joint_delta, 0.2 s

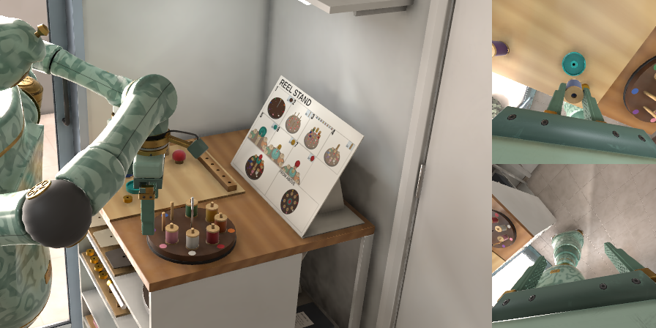R joints 130 42 -93 114 -101 121 -149, 375 -167 366, 0 0 -100, 0 -100 0, 110. L joints 85 106 -97 125 107 -87 83, 271 487 96, 1 1 -100, 61 -79 0, 31. Torso joints 353. Base. Camera 454 -1327 1086, 6 88 -47, 100 -5 5

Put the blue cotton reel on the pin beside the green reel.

L490423543513527456621490 B500500500
